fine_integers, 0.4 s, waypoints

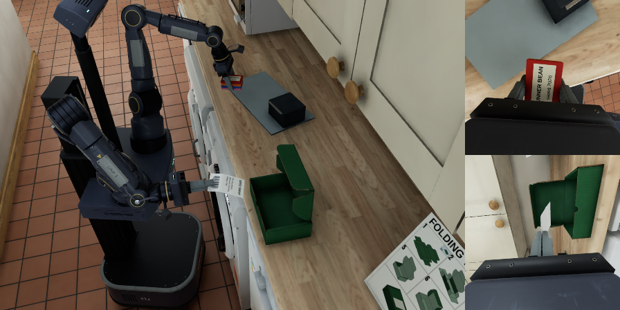R 407 -308 185, 97 26 0, 0 0 -100, 0. L 416 317 133, 28 -3 -96, -9 -100 0, 57. Base. Camera 602 -1180 1164, -10 71 -69, 99 9 -5
40723,-30830,18505,-13211,10132,-10104,19,41576,31675,13259,30926,-1338,4418,5744,0,0,0

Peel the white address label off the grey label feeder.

40726,-30815,18504,-13210,10129,-10108,0,41592,31721,13291,30920,-1338,4421,5166,103,-403,29
